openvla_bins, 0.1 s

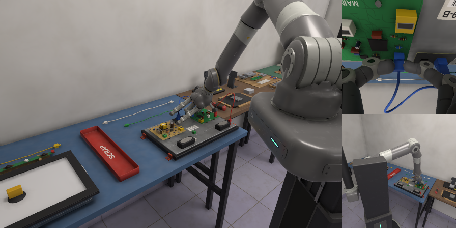R 113 -5 1287, -36 60 72, -76 26 -59, 13, tips 0 -19 157, 30 126 155, 0 17 160, -30 126 156. Base. Camera 1447, 3 -89 -46

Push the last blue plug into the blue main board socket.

128 128 128 128 128 128 29 128 126 128 128 128 128 128 129 128 128 128 128 128 128 128
